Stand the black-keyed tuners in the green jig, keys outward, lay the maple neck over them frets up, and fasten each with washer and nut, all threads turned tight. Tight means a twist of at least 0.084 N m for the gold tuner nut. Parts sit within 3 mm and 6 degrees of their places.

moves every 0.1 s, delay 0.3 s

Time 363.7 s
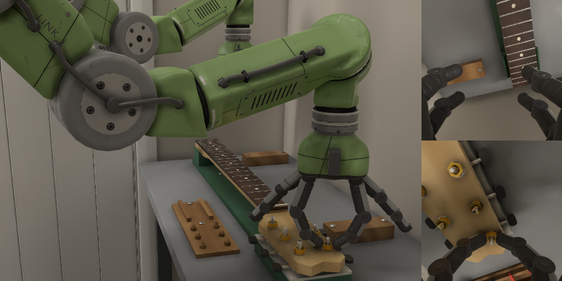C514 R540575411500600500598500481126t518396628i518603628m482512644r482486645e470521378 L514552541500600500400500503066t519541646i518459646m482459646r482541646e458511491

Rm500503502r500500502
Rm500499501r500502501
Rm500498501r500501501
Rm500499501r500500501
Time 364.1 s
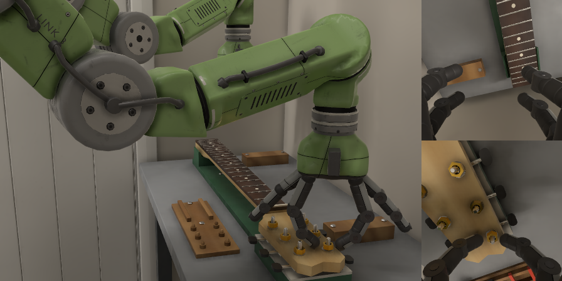C514 R540575411500600500598500482126t518397628i518603628m482518644r482481644e470521378 L514552541500600500400500503066t519541646i518459646m482459646r482541646e458511491

hold
Rm500501501
Rr500500501
hold
R499499499500498500500r500500501
R497498499500489500500r500500501
R496497499500476500500
R494497499501461500500
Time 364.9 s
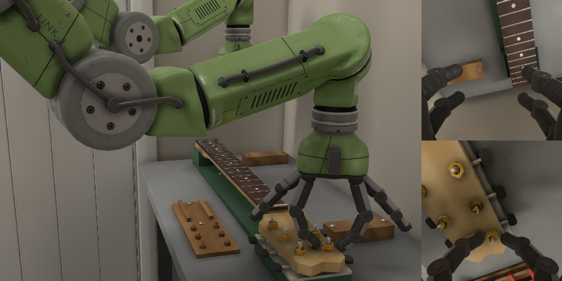C514 R540575411500600500598500482126t518396628i518603628m482518646r482483647e470521378 L514552541500600500400500503066t519541646i518459646m482459646r482541646e458511491

R492498497500450500500r500500499
R492499496500445500500e493492497
R492500495500445500500
R493500493500445500500
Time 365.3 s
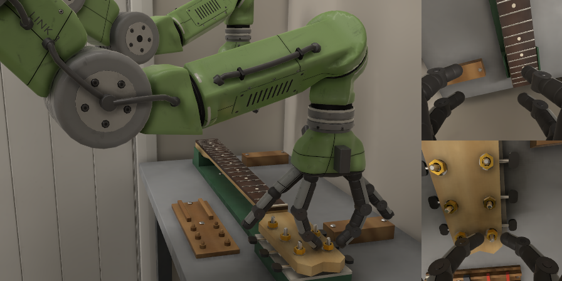C514 R539574411500600500599500517126t518396628i518603628m482518646r482482647e469520378 L514552541500600500400500503066t519541646i518459646m482459646r482541646e459511491

R495499492500444500500
R497499492500444501500
R499500491500444500500
R501500491500445500500
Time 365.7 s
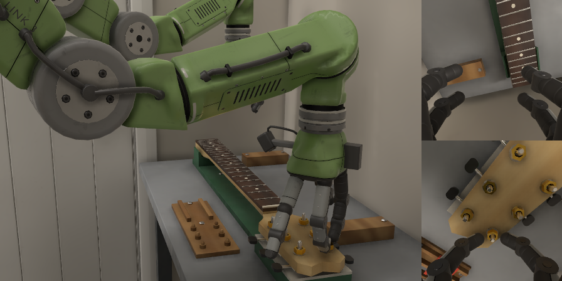C514 R535574409501600500543500590126t518396628i518603628m482518646r482483646e466518376 L514552541500600500400500503066t519541646i518459646m482459646r482541646e459511491

R502499491500445500500
R503499492500445500500e502490500
R504500493500444500500e504489500
R505500495500444500500
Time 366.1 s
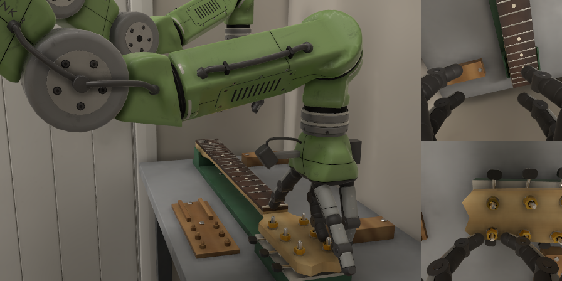C514 R535574405500600500461500592126t518396628i518603628m482518646r482482646e464516375 L514552541500600500400500503066t519541646i518459646m482459646r482541646e459511491

R507499497500444499500
R508499498500444499500
R507499499500445500500
R507499501500445500500
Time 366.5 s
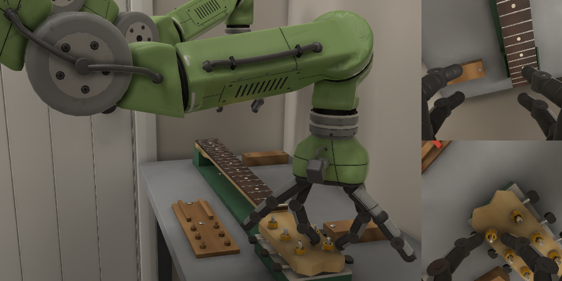C514 R537574403499600500409499541126t518396628i518603628m482518646r482482646e466512375 L514552541500600500400500503066t519541646i518459646m482459646r482541646e459511491

R506499502500444500500
R505499504500444499500
R504499506501445499500
R503500506501445500500e506490504
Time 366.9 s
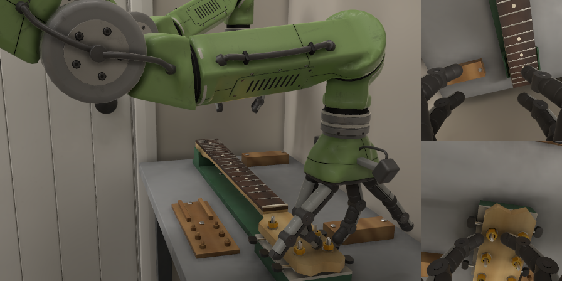C514 R541574403499600500414499449126t518396628i518603628m482518646r482482646e469509376 L514552541500600500400500503066t519541646i518459646m482459646r482541646e459511491

R501500506500444500500
R499499507500444500500
R498500507500448500500
R499501504501468500500
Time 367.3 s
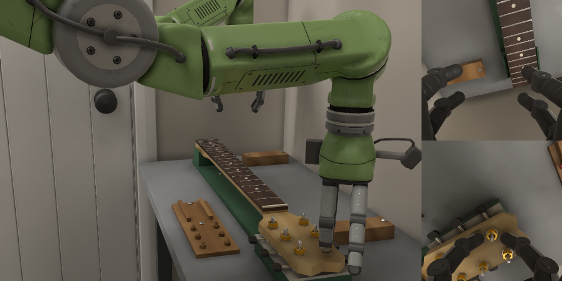C514 R543574406500600500482500402126t518396628i518603628m482518646r482482646e472505377 L514552541500600500400500503066t519541646i518459646m482459646r482541646e458511491

R499503501
R499502499
hold
R499500498500500499500m500500501
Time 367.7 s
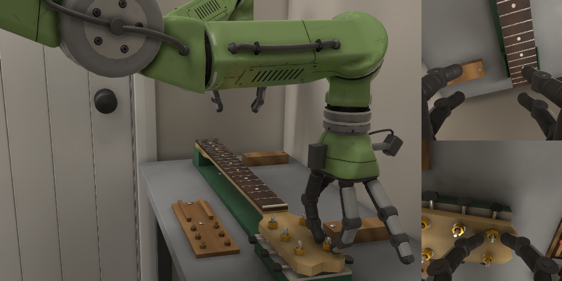C514 R543574409500600500542500409126t518396628i518603628m482518646r482482646e473503378 L514552541500600500400500503066t519541646i518459646m482459646r482541646e458511491

Rr500499501
R499500499
Rm500498501r500504501
Rm500492497r500508497
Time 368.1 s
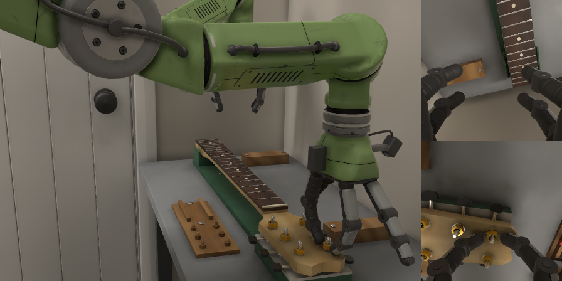C514 R543575409500600500542500409126t518396628i518603628m482517646r482482646e472503378 L514552541500600500400500503066t519541646i518459646m482459646r482541646e458511491

hold
hold
hold
hold
hold
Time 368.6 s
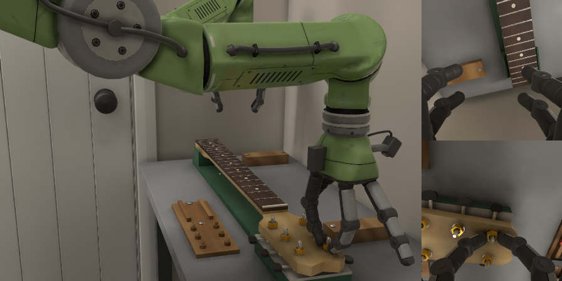C514 R543575409500600500542500409126t518396628i518603628m482513645r482487645e472503378 L514552541500600500400500503066t519541646i518459646m482459646r482541646e459511491

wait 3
R500499498500509500500
R500499497500519500500
R500499495500529500500
R500500493500539500500
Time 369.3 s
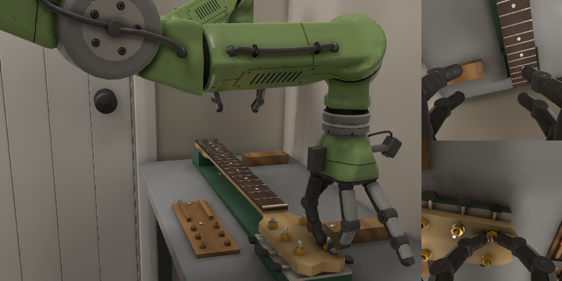C514 R543575409500600500541500409126t518396628i518603628m482513645r482487645e472504378 L514552541500600500400500503066t519541646i518459646m482459646r482541646e458511491

R499500492500548500500
R497499492500554500500
R495499492500556500500
R494499493500557500500
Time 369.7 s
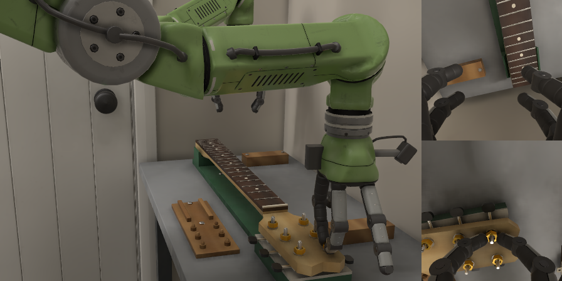C514 R543575407500600500499500400126t518396628i518603628m482513645r482487645e472505378 L514552541500600500400500503066t519541646i518459646m482459646r482541646e458511491

R493500494500557500500e495504497
R492500495500556500500
R491500497500557500500
R491500499500557500500
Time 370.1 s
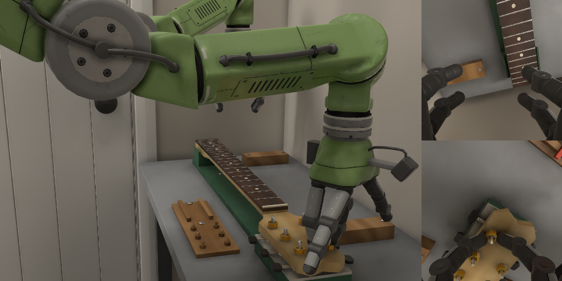C514 R542575404500600500425500434126t518396628i518603628m482513645r482487645e470509376 L514552541500600500400500503066t519541646i518459646m482459646r482541646e458511491

R491499501500557501500
R492499502500557501500
R493500504500557500500
R493500505500557500500
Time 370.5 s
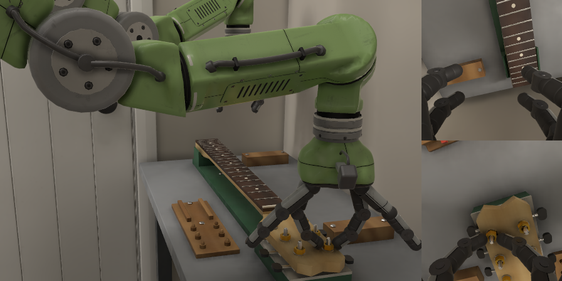C514 R538575403501600500401500515126t518396628i518603628m482513645r482487645e466511375 L514552541500600500400500503066t519541646i518459646m482459646r482541646e459511491

R495500506500557500500
R497500507500557500500
R499500507500556500500
R500500507501557500500
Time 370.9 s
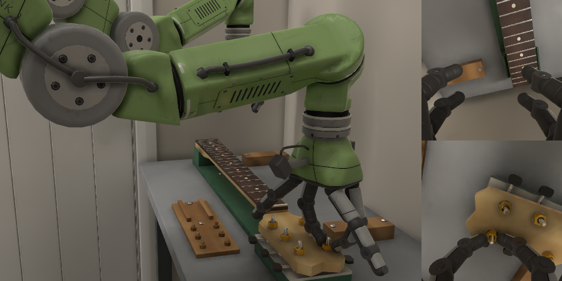C514 R536575405500600500448500585126t518396628i518603628m482513645r482487645e464515375 L514552541500600500400500503066t519541646i518459646m482459646r482541646e459511491

R502499507501557500500
R504499506500557500500e508501504
R505500505500557500500
R506500503501557500500
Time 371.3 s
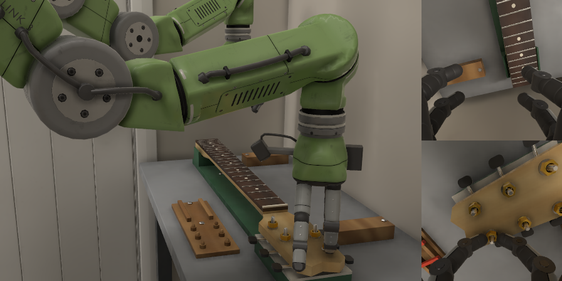C514 R535575408500600500532500595126t518396628i518603628m482513645r482487645e465518376 L514552541500600500400500503066t519541646i518459646m482459646r482541646e459511491

R507499501501557500500
R507499500500553500500
R504500500500533500500
hold
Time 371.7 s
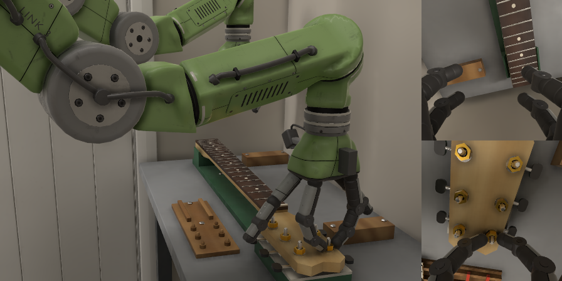C514 R537575411500600500588500547126t518396628i518603628m482513645r482487645e468519377 L514552541500600500400500503066t519541646i518459646m482459646r482541646e458511491

R499499499
hold
Rm500504500r500496500
Rm500503499r500497499
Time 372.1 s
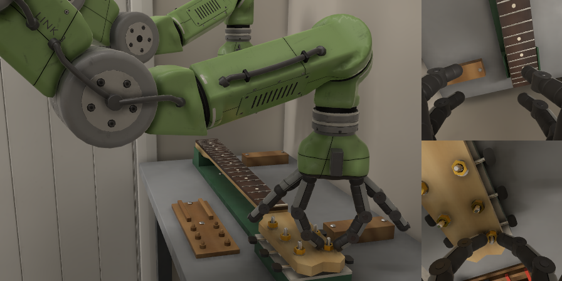C514 R540575411500600500599500486126t518396628i518603628m482513645r482487645e471520378 L514552541500600500400500503066t519541646i518459646m482459646r482541646e458511491

Rm500503499r500497499
Rm500504500r500496500
Rm500503502r500497502
Rm500501501r500499501
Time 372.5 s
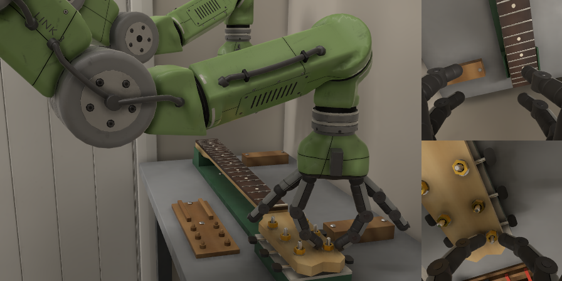C514 R540575411500600500599500487126t518396628i518603628m482515645r482485644e470520378 L514552541500600500400500503066t519541646i518459646m482459646r482541646e458511491

Rm500500501r500501501
Rm500499501r500501501
Rr500500501
hold
Rr500499501
hold
Rr500500501
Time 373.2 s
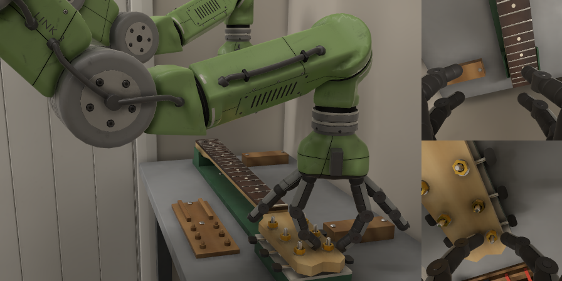C514 R540575411500600500599500487126t518396628i518603628m482518647r482483646e470520378 L514552541500600500400500503066t519541646i518459646m482459646r482541646e458511491

R499500499500499500500
R497498499500489500500
R495496499500476500500r500499501
R494497498500461499500r500499500
R493499497500450499500
R492499496500446500500
R492499494500445501500
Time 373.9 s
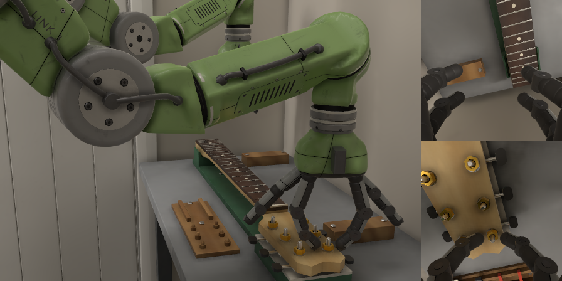C514 R539574411500600500600500505126t518396628i518603628m482518647r482482647e470520378 L514552541500600500400500503066t519541646i518459646m482459646r482541646e459511491

R494500493500445501500e495491497
R496500492500445500500
R497499491500444500500
R499499491500445500500
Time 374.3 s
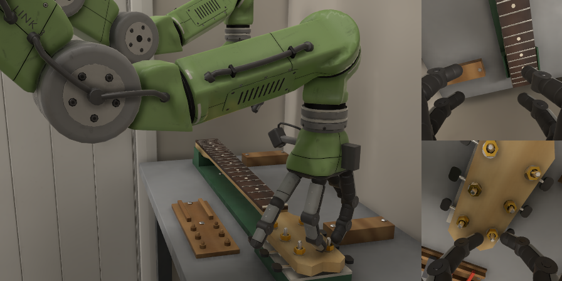C514 R536574410500600500566500575126t518396628i518603628m482518647r482482647e466519376 L514552541500600500400500503066t519541646i518459646m482459646r482541646e458511491

R501500492500445500500
R502500492500445500500
R503499492500445500500
R505500493500444500500
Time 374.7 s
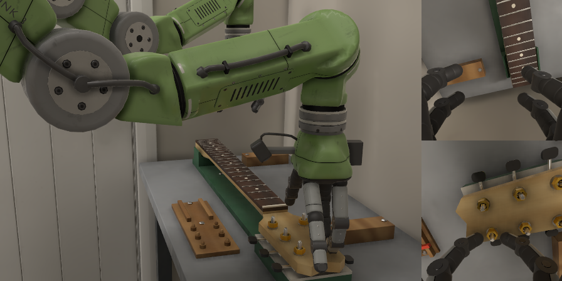C514 R535574406500600500488500599126t518396628i518603628m482518647r482482647e464515375 L514552541500600500400500503066t519541646i518459646m482459646r482541646e459511491

R506500495500444500500e506490501
R507499497500445500500e507489502
R507499498500445500500
R507499499500445499500
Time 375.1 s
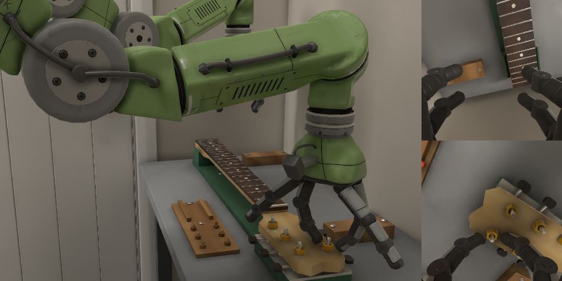C514 R537574403500600500417500556126t518396628i518603628m482518647r482482647e465513375 L514552541500600500400500503066t519541646i518459646m482459646r482541646e459511491

R507499501500445499500
R506500503500445500500
R505499504500445500500
R504499504500449500500
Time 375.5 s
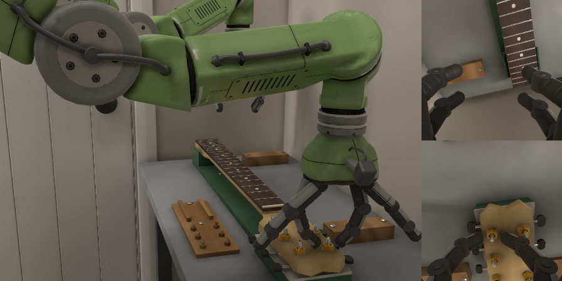C514 R540574403500600500403500476126t518396628i518603628m482518647r482482647e468509375 L514552541500600500400500503066t519541646i518459646m482459646r482541646e459511491

R502501503501469500500
R500504501501489500500
hold
hold
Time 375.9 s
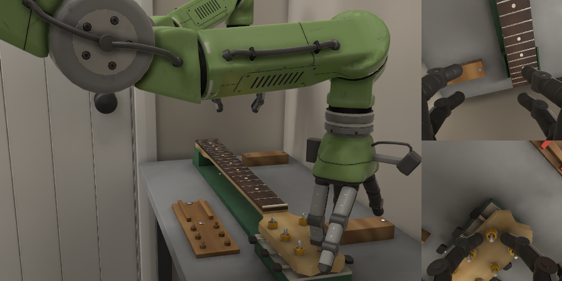C514 R543574405500600499452499412126t518396628i518603628m482518647r482482647e471506377 L514552541500600500400500503066t519541646i518459646m482459646r482541646e458511491

Rm500496501
Rm500492497r500502500
Rr500508497
Rm500492497
R499500499m500492497
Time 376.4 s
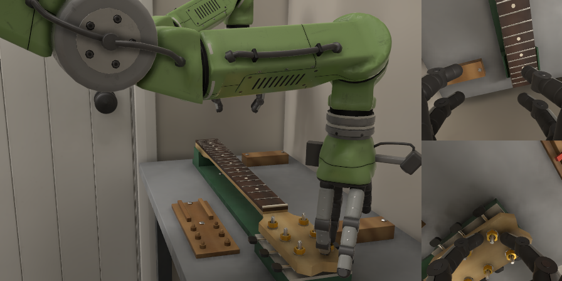C514 R543575405500600500461500408126t518396628i518603628m482517647r482482647e472506377 L514552541500600500400500503066t519541646i518459646m482459646r482541646e458511491

Rm500492497r500504499
hold
Rm500493497
Rr500505498
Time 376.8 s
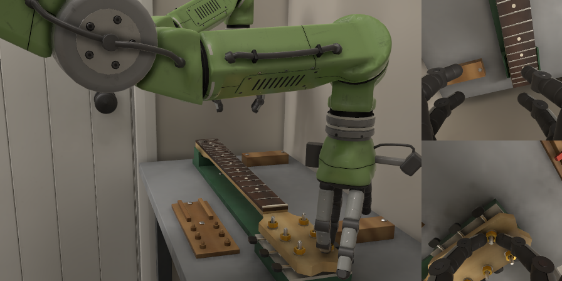C514 R543575405500600500460500408126t518396628i518603628m482511645r482486645e471506377 L514552541500600500400500503066t519541646i518459646m482459646r482541646e459511491

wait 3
R499500498500508500500
R498500497500517500500
R497499496500527500500
R495499496500537500500
R494500496500545500500e495503498
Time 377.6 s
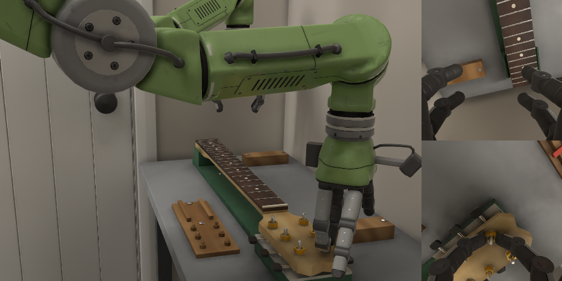C514 R543575405500600500453500412126t518396628i518603628m482511645r482486645e471507377 L514552541500600500400500503066t519541646i518459646m482459646r482541646e459511491

R493500496500550500500e494504498
R492499497500553500500e494505498
R492499498499553500500
R492500500499553500500
